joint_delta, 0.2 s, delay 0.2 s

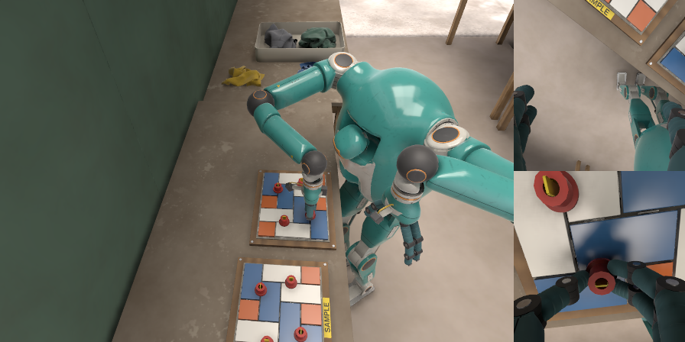R joints 95 24 -79 103 86 -85 -134, 341 62 53, -1 0 -100, -61 -79 1, 18, tips 0 -18 145, 12 16 146, -12 18 146. L joints 83 101 -44 121 -62 104 -43, 322 346 284, 0 0 -100, 0 -100 0, 126, tips 0 75 145, 12 -74 147, -12 -74 147. Torso joints 476. Base. Camera 782 627 995, -29 -63 -72, -89 46 -5

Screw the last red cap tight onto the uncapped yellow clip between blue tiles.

R484500516501487486902485t500511495i500492497m500489497 L500500500500500500499500 B500500500
